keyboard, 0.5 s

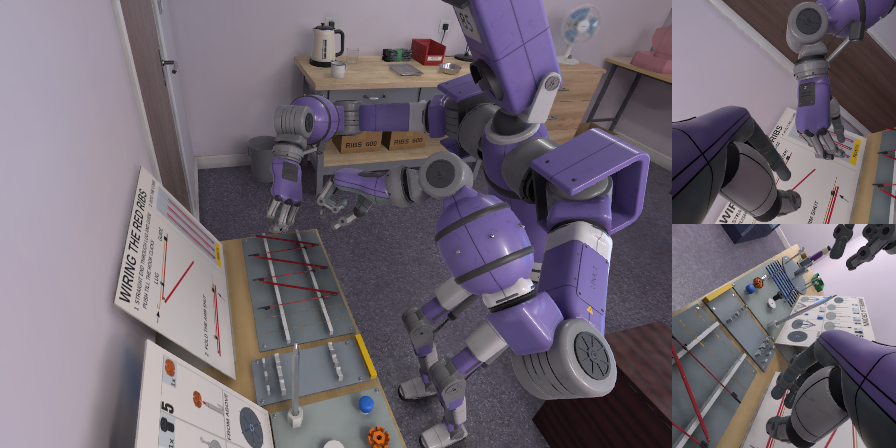R -96 516 683, -37 92 -11, 29 0 -96, 17, tips 15 30 124, 24 63 126, 6 62 125, -10 40 66. L 18 413 571, -48 88 0, 76 41 -51, 5, tips 15 -32 125, 15 -61 125, 6 -43 74, -10 -40 66. Base. Camera 710, 4 60 80, 100 -7 0

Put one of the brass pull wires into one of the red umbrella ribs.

R> a7 f29 s20 i1 l2 x1 L> d2 f39 s5 k16 e13 j2
